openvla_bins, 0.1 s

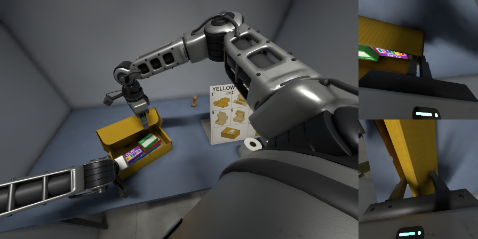R -158 10 514, 3 74 68, -58 -54 61, 62. L -257 196 479, -30 31 90, -81 41 -41, 9. Base. Head -39 45. Camera 544, 0 -71 -70

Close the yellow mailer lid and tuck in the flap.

128 128 128 128 128 128 141 128 128 128 128 128 128 0 128 128 128 128 128
